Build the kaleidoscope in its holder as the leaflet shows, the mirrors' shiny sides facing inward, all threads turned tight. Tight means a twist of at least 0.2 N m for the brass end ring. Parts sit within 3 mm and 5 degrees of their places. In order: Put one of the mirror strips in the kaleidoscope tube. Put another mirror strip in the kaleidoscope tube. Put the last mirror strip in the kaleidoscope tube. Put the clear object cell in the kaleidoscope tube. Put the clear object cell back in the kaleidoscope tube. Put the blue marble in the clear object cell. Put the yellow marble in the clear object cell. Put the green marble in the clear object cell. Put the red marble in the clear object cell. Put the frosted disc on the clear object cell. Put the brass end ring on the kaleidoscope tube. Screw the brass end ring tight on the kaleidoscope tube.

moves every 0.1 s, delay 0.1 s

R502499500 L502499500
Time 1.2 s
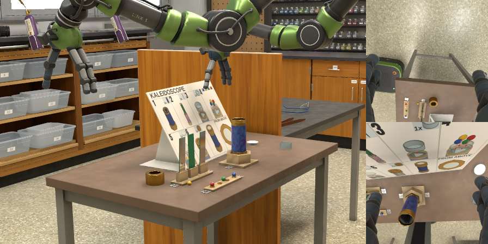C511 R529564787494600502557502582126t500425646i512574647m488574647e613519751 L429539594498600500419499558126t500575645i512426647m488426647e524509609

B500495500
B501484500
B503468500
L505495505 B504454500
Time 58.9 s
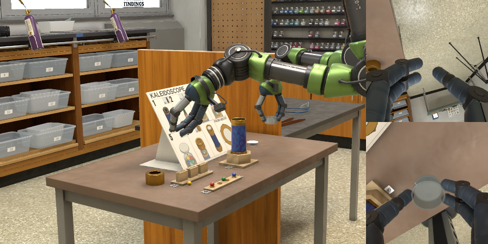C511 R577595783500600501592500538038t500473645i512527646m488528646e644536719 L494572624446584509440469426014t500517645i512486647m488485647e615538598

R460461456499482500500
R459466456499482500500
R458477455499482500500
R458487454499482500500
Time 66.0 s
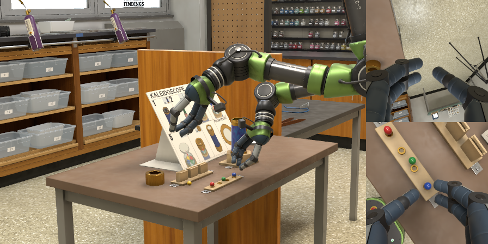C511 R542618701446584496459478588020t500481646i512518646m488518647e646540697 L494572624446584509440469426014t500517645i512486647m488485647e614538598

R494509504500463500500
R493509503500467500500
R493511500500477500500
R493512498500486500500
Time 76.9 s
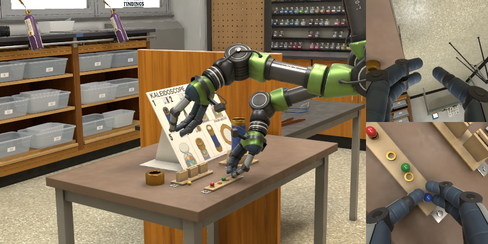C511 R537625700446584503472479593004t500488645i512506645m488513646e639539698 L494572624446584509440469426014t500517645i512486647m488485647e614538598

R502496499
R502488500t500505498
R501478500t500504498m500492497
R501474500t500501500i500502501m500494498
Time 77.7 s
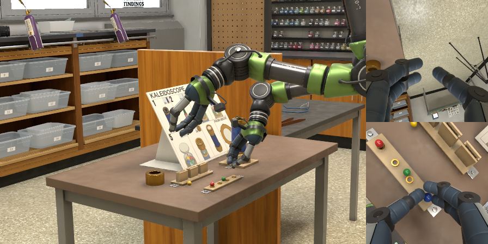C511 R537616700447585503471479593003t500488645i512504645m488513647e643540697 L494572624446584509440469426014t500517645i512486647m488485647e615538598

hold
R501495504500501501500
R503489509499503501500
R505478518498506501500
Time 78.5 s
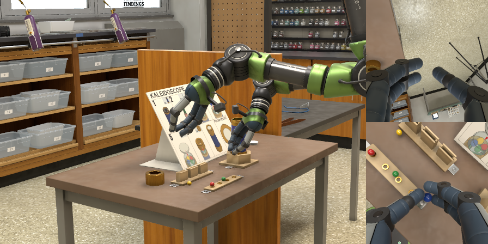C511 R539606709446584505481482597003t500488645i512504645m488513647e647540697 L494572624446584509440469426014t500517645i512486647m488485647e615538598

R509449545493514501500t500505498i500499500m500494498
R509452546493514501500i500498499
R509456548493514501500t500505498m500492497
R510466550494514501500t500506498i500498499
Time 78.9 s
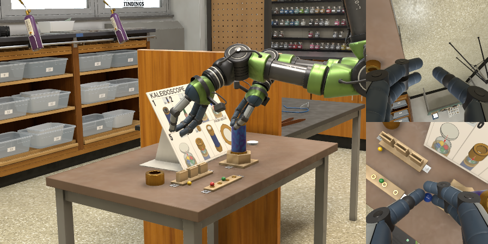C511 R542589725446584507498490599002t500489645i512503645m488513647e649541699 L494572624446584509440469426014t500517645i512486647m488485647e615538598

R510477550494513501500
R509490544495511501500m500491497
R507498536496509501500t500504498m500492497
R505504523t500502499i500502501m500494498
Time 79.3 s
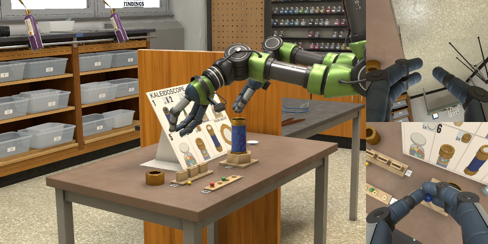C511 R545579742446584509513498599001t500489645i512502644m488513647e647540704 L494572624446584509440469426014t500517645i512486647m488485647e615538598

R503504512t500501500m500496499
R501503504500501500500t500501500i500501500m500499500
Rt500500499m500501500
Rt500499500i500501500m500502500
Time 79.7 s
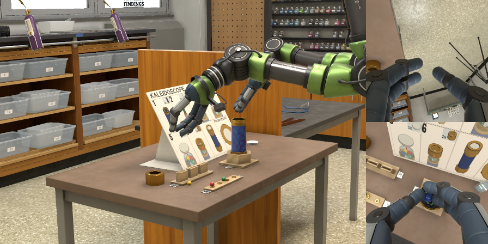C511 R546581748446584509518500598003t500488645i512503645m488513647e646540705 L494572624446584509440469426014t500517645i512486647m488485647e615538598

Rt500497500i500503500m500503500
Rt500496500i500505500m500504499
Rt500495500i500510501
Ri500510502m500501500
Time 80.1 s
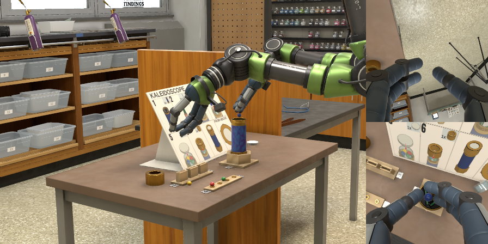C511 R546581748446584510518500598008t500486645i512505644m488516647e646540705 L494572624446584509440469426014t500517645i512486647m488485647e615538598

Rt500498501i500508502
Ri500505501m500499500
hold
hold
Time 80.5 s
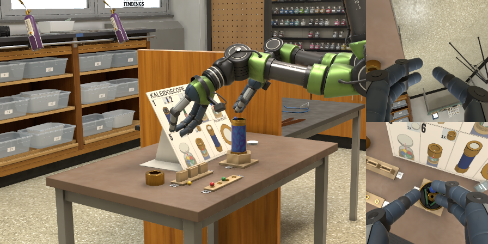C511 R546581748446584510518500598017t500482645i512515646m488518647e646540705 L494572624446584509440469426014t500517645i512486647m488485647e615538598

Ri500501500
hold
hold
hold
R501500499498503500500
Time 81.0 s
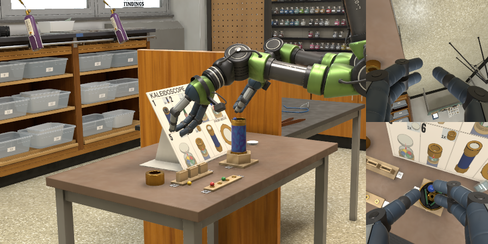C511 R546581748446584510518500598017t500482646i512517646m488517647e646540705 L494572624446584509440469426014t500517645i512486647m488485647e615538598

R501500500496508500500
R500500500492515499500
R498500501489522498500
R497501501485529497500
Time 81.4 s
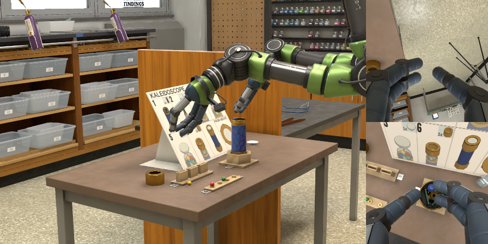C511 R546581748448585511529506596017t500482646i512517646m488517647e647540705 L494572624446584509440469426014t500517645i512486647m488485647e615538598

R497501501483533496500
R497502501482535496500
R497501501482535497500
R497501501482536497500
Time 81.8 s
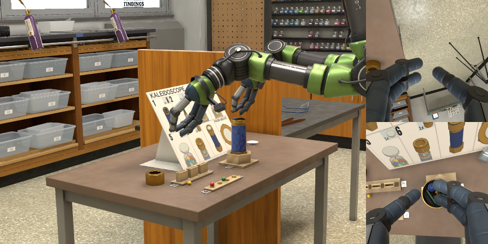C511 R545582749457589511563521575017t500482646i512517646m488517647e648540703 L494572624446584509440469426014t500517645i512486647m488485647e615538598

R497501502482536497500
R497501501482536497500
R497502502482535497500
R497501501483533497500
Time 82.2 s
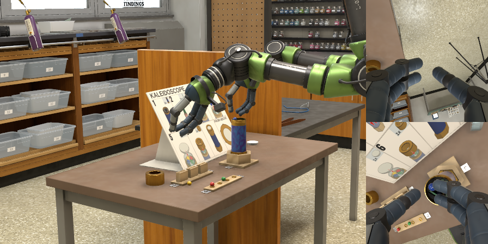C511 R544583750465593508588530536017t500482646i512517646m488517647e649540702 L494572624446584509440469426014t500517645i512486647m488485647e615538598

R498501501485530497500
R499500501489523498500
R499500501492516499500
hold
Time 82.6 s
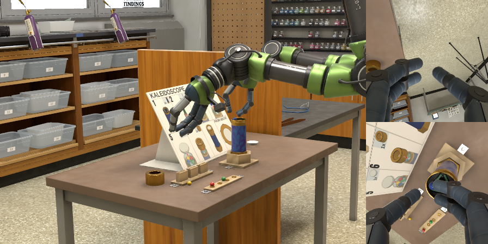C511 R543583750470595503595530500017t500482646i512517646m488517647e649540701 L494572624446584509440469426014t500517645i512486647m488485647e615538598

R500500500498504500500
hold
hold
R501499499
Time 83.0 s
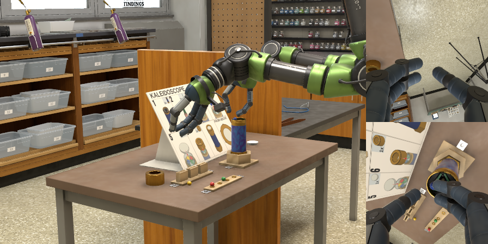C511 R542583750470595502595530494017t500482646i512517646m488517647e648540701 L494572624446584509440469426014t500517645i512486647m488485647e615538598

hold
R502500499
R502502500
R502503500500500499500
R501505500
R501505500
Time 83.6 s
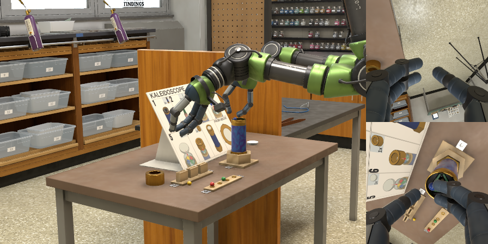C511 R543584750471596502595529494017t500482646i512517646m488517647e648540701 L494572624446584509440469426014t500517645i512486647m488485647e615538598

R501506500
R501505500
R501506499
R501504499
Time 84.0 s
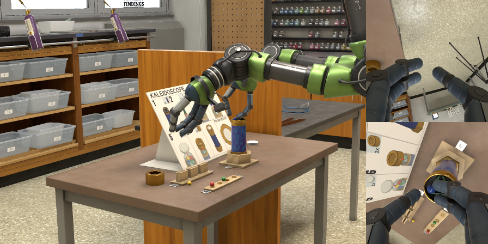C511 R543586751471596502596529494017t500482646i512517646m488517647e648540701 L494572624446584509440469426014t500517645i512486647m488485647e615538598

R501503499
hold
R501501500
hold
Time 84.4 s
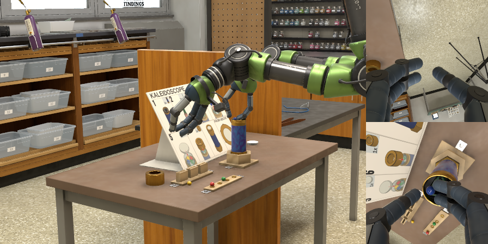C511 R543588750471596502596529494017t500482646i512517646m488517647e648540701 L494572624446584509440469426014t500517645i512486647m488485647e615538598

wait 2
R501499500500499500500t500502500i500498500m500497500
R500499500t500504499
R500500500t500502500i500498500
Rt500503499m500498499
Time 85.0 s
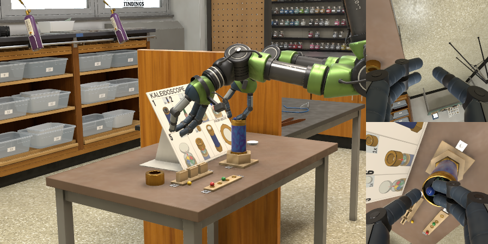C511 R543588751471596501596529494014t500484645i512516646m488515647e648540702 L494572624446584509440469426014t500517645i512486647m488485647e615538598

Rt500499500m500499500
Rt500499500
Rt500504500i500496500m500496500
Rt500504500
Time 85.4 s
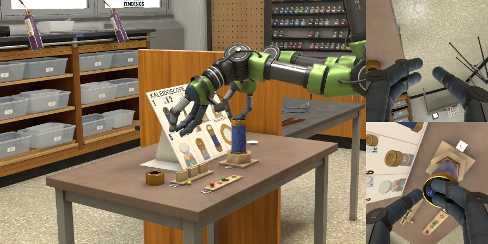C511 R542588751471596501596529495012t500485645i512515646m488514646e648540702 L494572624446584509440469426014t500517645i512486647m488485647e615538598

Rt500504500i500496500m500495500
Rt500504500i500495500m500496500
Rt500504500m500496500
Rt500504500i500495500m500495500
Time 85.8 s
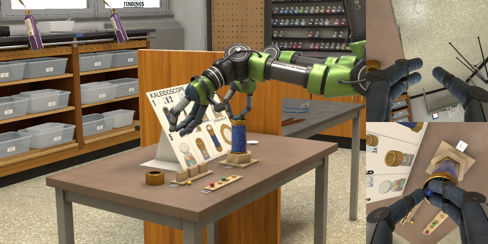C511 R542588751471596501596529495003t500489645i512510646m488509646e648540702 L494572624446584509440469426014t500517645i512486647m488485647e615538598

Rt500499500i500495500
Rt500503499i500498499m500498499
Rt500504498i500498498m500498498
Rt500507498i500497498m500497498
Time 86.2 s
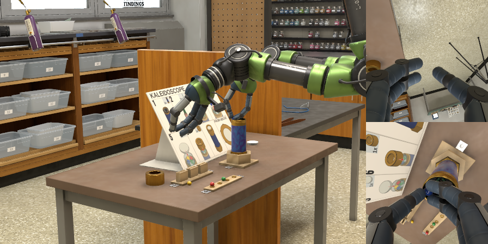C511 R542588751471596501596529495000t500489646i512507647m488507647e648540702 L494572624446584509440469426014t500517645i512486647m488485647e615538598

hold
hold
Rt500502499i500498500m500499500
Rt500498500i500502500m500503501
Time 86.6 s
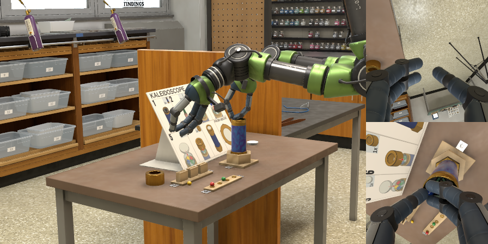C511 R542588751471596501596529495000t500493645i512507646m488506646e648540702 L494572624446584509440469426014t500517645i512486647m488485647e615538598

Rt500493500i500506500m500507501
Rt500492500i500507500m500509501
Ri500507500m500510501
Ri500506501m500507501
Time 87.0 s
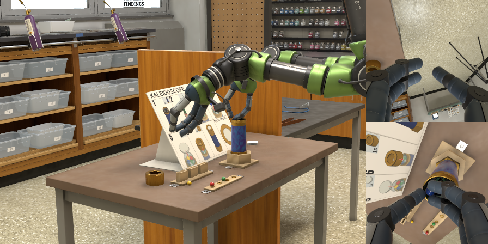C511 R542588751471596501596529495005t500488645i512511646m488510646e648540702 L494572624446584509440469426014t500517645i512486647m488485647e615538598

Ri500503501
Ri500500501m500500501
Ri500499500m500499500
hold
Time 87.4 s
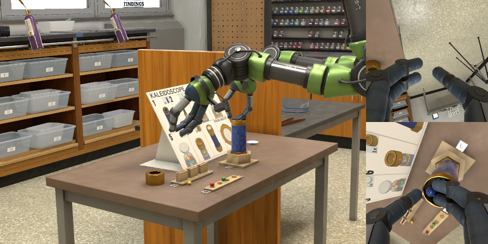C511 R542588751471596501596529495014t500485645i512516647m488516647e648540702 L494572624446584509440469426014t500517645i512486647m488485647e615538598

hold
R501500500
R500501500501500499500m500499500
hold
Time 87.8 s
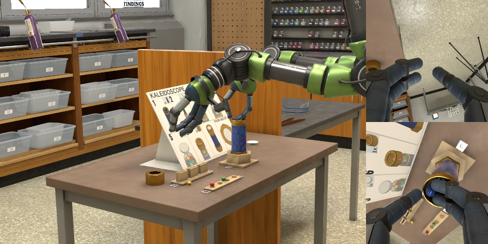C511 R542588751471596501596529495013t500484645i512515647m488515647e648540702 L494572624446584509440469426014t500517645i512486647m488485647e615538598

R500501499
R501501499
R501502499
Rm500501500
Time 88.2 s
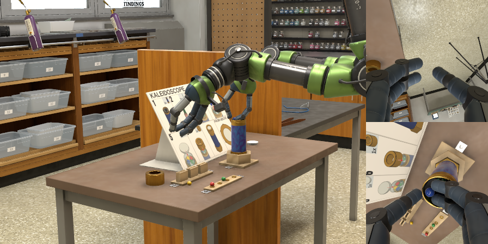C511 R542588751472596502596528495012t500484645i512514646m488513647e647540702 L494572624446584509440469426014t500517645i512486647m488485647e615538598

R501499500
hold
hold
hold
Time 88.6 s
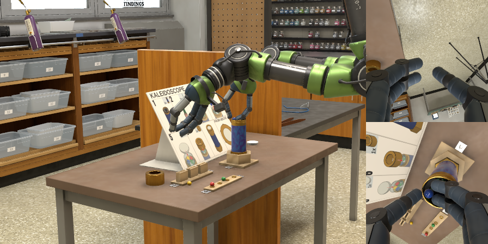C511 R542588751472596502596528495012t500484645i512514646m488514646e647540702 L494572624446584509440469426014t500517645i512486647m488485647e614538598

hold
hold
hold
R500498499
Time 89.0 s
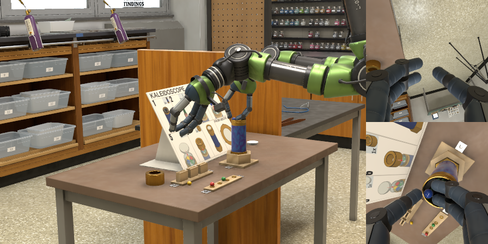C511 R542588751472596502596528495013t500484645i512515647m488514646e648540702 L494572624446584509440469426014t500517645i512486647m488485647e615538598

R500498499500498500500
R500498499499495501500
R500499499499492501500
R501499498499489501500
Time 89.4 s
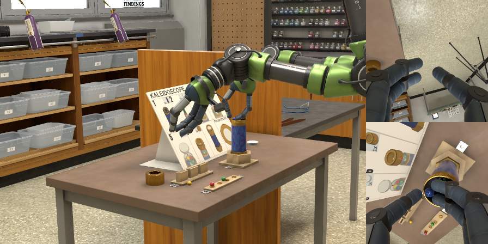C511 R542588751472596501596528498013t500484645i512515647m488514646e647540702 L494572624446584509440469426014t500517645i512486647m488485647e615538598

R500499498500489501500
R501500498500491501500
hold
R501499499500497500500
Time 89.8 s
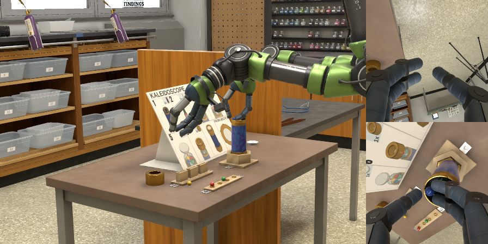C511 R542588750471596497595529509013t500484645i512515647m488514646e646540704 L494572624446584509440469426014t500517645i512486647m488485647e615538598

hold
Rt500502500i500498500m500498500
Rt500502499i500497499m500498499
Rt500502500i500498500m500498500
Ri500498500m500498500
Rt500500501i500500501m500500501
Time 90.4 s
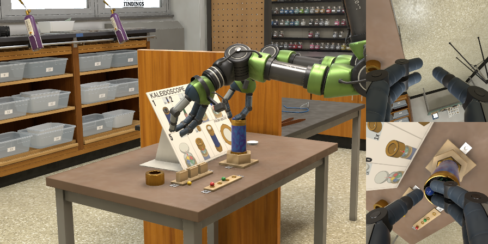C511 R542588750471596497595529511008t500487645i512512647m488512646e646540704 L494572624446584509440469426014t500517645i512486647m488485647e615538598

Rt500502499i500498499m500498499
Rt500500501i500501500m500501500
hold
Rt500499501
hold
R501500500
hold
R502501500
hold
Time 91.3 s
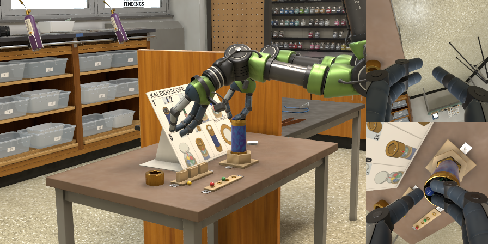C511 R542588750471596497595529511009t500486646i512513647m488513646e646540704 L494572624446584509440469426014t500517645i512486647m488485647e615538598

R502501499
R501501499
R501501499
R501502499
hold
R501499500i500500501
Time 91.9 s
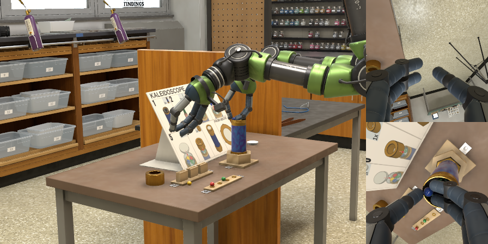C511 R542588750471596497595529511009t500486646i512512646m488512646e646540704 L494572624446584509440469426014t500517645i512486647m488485647e615538598

hold
Ri500501501
hold
hold
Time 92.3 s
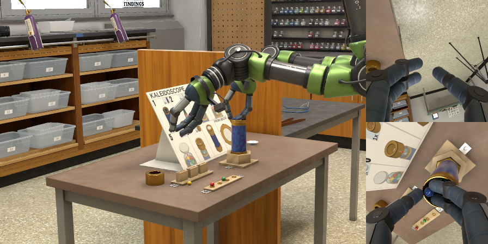C511 R542588750471596497595529511008t500486646i512512647m488513646e646540704 L494572624446584509440469426014t500517645i512486647m488485647e615538598

R501500499i500502500
hold
hold
hold
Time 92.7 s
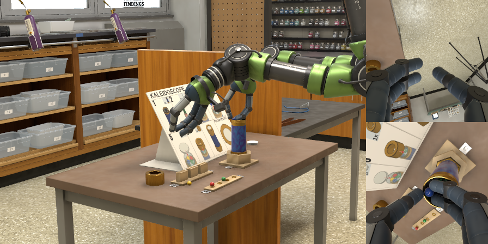C511 R542588750471596497595529511009t500486646i512512646m488513646e646540704 L494572624446584509440469426014t500517645i512486647m488485647e615538598

hold
Rt500506500i500496501m500496501
Ri500496500m500496500
Rt500506499i500495500m500495500
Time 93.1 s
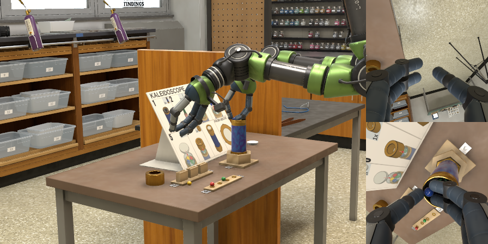C511 R542588750471596497595529511005t500489646i512511647m488511647e646540704 L494572624446584509440469426014t500517645i512486647m488485647e615538598

Rt500502499i500499499m500499499
Rt500505498i500497499m500497499
Rt500506497m500496498
Ri500496499
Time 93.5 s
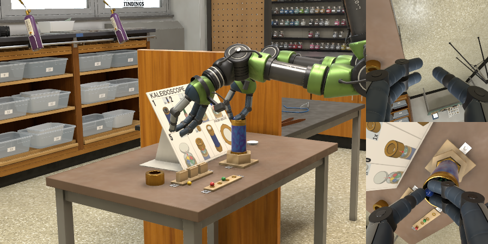C511 R542588750471596497595529511002t500490646i512509647m488510647e646540704 L494572624446584509440469426014t500517645i512486647m488485647e615538598

Rt500505498
hold
R500499500
R500497500
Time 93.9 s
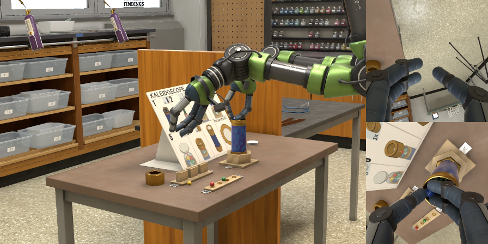C511 R542588750471596497595529511001t500491645i512509647m488509646e646540704 L494572624446584509440469426014t500517645i512486647m488485647e615538598

R500496500
R501496499
R501497499
R501498499
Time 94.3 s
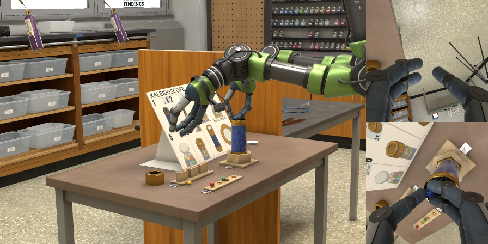C511 R542587750471596497595529511001t500491645i512509647m488509646e646540704 L494572624446584509440469426014t500517645i512486647m488485647e615538598

hold
hold
R501497500
R501494500
R501488499
